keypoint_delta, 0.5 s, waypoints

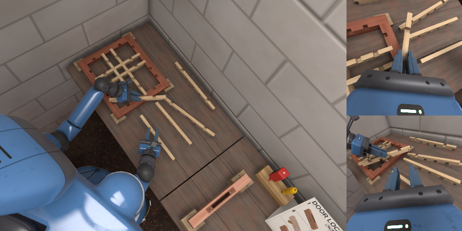R 19 1336 402, 12 37 92, 99 0 -13, 28. L -61 1391 599, 71 71 6, 9 0 -100, 15. Base. Camera 1482, 8 94 34, 100 -9 0

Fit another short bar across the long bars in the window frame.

R500500500 L466505576479501601463501564
